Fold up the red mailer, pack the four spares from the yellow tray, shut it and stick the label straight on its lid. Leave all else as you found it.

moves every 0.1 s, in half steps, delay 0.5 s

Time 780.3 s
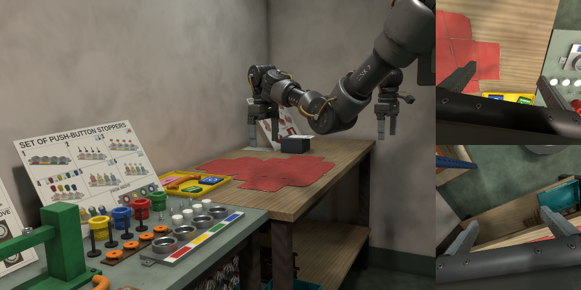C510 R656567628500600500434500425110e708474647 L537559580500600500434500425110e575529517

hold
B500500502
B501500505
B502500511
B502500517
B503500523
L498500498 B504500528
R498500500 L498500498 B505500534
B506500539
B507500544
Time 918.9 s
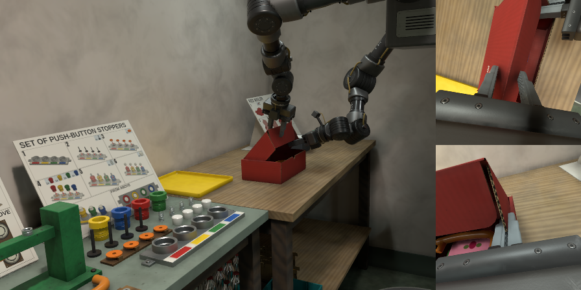C510 R571577666419533548551499586002e646517678 L553560634493589545582531452037e537459558

R528490481e566542490
R539484475500500500507e601558480
R552476472e621562469
R565470478498504502500e623550467 L498506500501500504500
R574466505489508505500e614530494 L504512497505498511500
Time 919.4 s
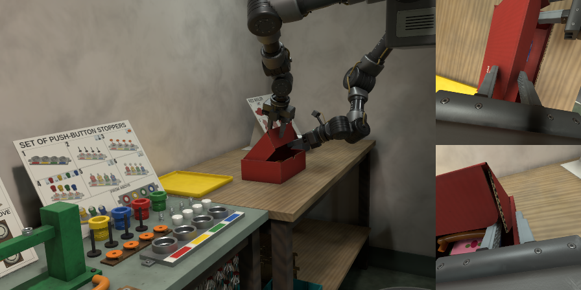C510 R571577665419534547550500586027e646516679 L553561634493589545582531452037e537459558

R578462536479510505506e610510522 L509520493510498519495e504538486
R577462560471512507500e616496538 L515530492515500526500e507564473
R574462572469514508500e618484541 L515536492518500530500e513580463
R571462575467516510500e618474541 L517540492520500533500e521588464
R566466573467516510500e606464543 L515538492518500532503e525584473
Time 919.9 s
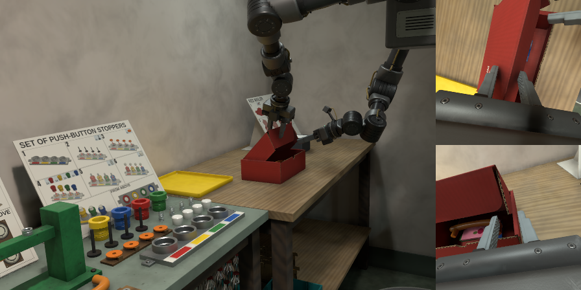C510 R582572659419536547551502586034e670529673 L553561634492589545582532452037e537460558

R556476571468516512500e580456554 L513538492516500530500e529570493
R542488570468516514500 L511534491511500522510
R528500566470516516500 L507522493502500502500
R518508563472518517500 L507512495492500483510
R513512560472518519500 L507506493485500472500
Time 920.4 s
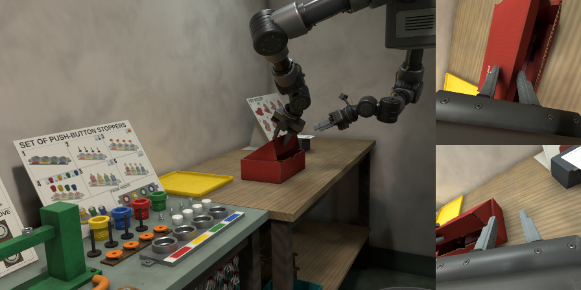C510 R602562673422543546559526576040e700527682 L556568633472578557572556458033e539475552

R511512558472518519500 L509504491480500467512
R511514560472518519500 L511506491478500465500
R511516560470518518500 L513504494480500465509
R511516560470518518500 L517510492480500465500
R511514558472518519500 L515512490482500470500
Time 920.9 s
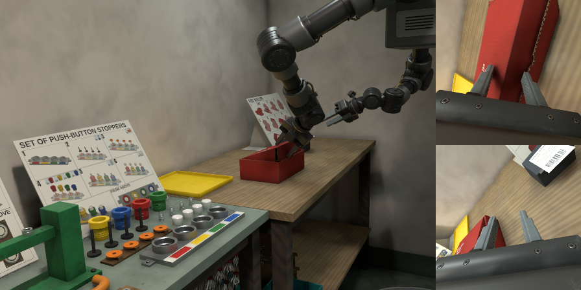C510 R613559691423546545564553555040e715515696 L559575631465572561566564462054e543485550

R511514558472518519500 L513516492485500476500
R511514558472518519500 L509522493490500485500
R511514558472516519500 L506528497
R511516558472518519500e502480516 L504530499
R511514558472518519500 L502520498
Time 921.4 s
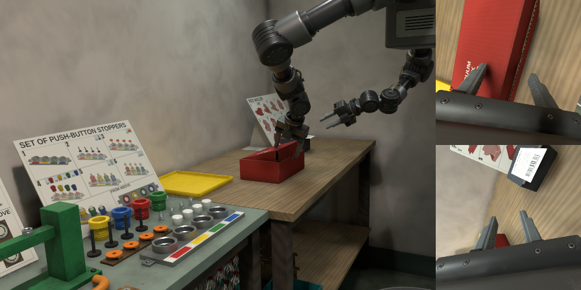C510 R616563707423545545560575527040e718507704 L563576629490588547581535453076e541481550

R510514552474516517500 L500500500
R507510541478512513500 L496472500
R507506529485508508500 L484450502499500496488
R504502515494504503500 L449450502493500489500
L419458502490500485469
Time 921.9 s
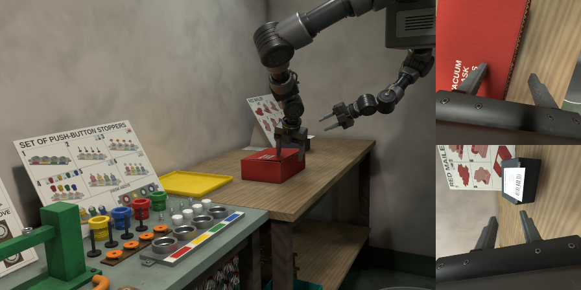C510 R618567722423543547547588497040e720501708 L565582627500592540584521451076e543482552

L403466502490500481500
L407472503490500481470
L425478501492500485500
L451484502493500491500
L478492501497500496500
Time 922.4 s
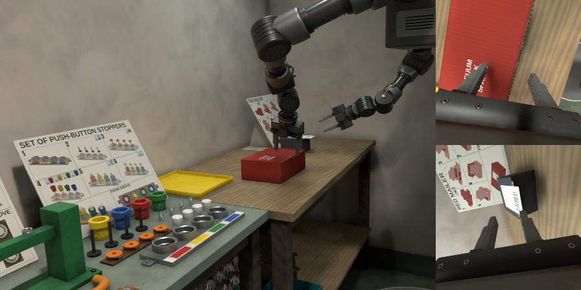C510 R620569732423542547536591478040e721499710 L560575627503592538585517450073e540476552

L494498501
hold
hold
hold
R489514507
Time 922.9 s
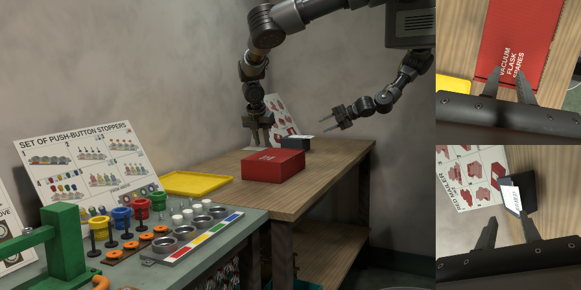C510 R620569732423543547536590478040e721499710 L539568628517594530586501450028e538468556

R478530515
R470540518
R468538518 L498500500
R470530518
R474520517
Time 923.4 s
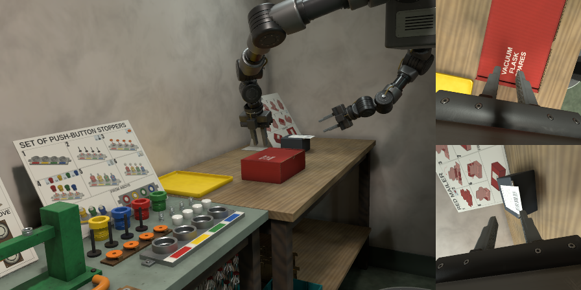C510 R620569732423543547536591478040e721499710 L539568628517594530586500450028e539468557

R478514513
R480512512
R487506508
hold
hold
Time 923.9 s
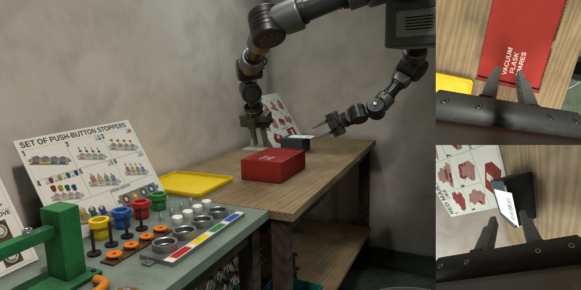C510 R613578736423542547536591478040e713506707 L538568628517594530586500450028e538468556

R502500498500500500460
hold
R500500500
hold
hold
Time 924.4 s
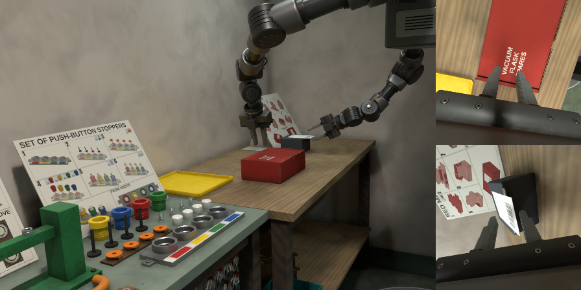C510 R608581739423542547536591478040e708508706 L538568628517594530586500450028e538468556

hold
hold
hold
hold
hold
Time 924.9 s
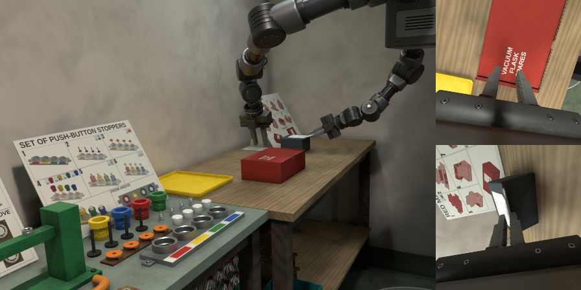C510 R609581739423542547536591478001e708508706 L538568628517594530586500450028e538468557

R502502498
R502486498
R502466498
R504450497
R509440495
R513430492
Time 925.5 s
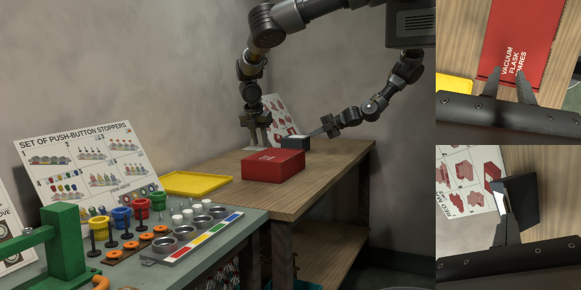C510 R608580739422542547536591478000e708508706 L539568628517594530586500450028e538468557

R515424490
R515432492
R513448494e519460523
R507472495
hold
